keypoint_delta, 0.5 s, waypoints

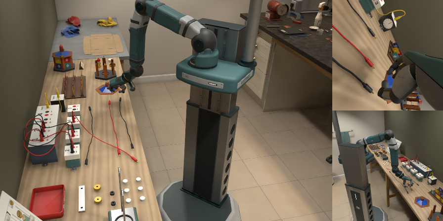R -279 884 1723, -7 89 46, -99 -10 5, 10, tips 18 30 106, 18 65 108, 6 43 74. Base. Camera 947, 1 50 86, 100 -1 0

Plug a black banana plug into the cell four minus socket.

R507538525507483527516489522t501500500i500500500m500500500 B500500500
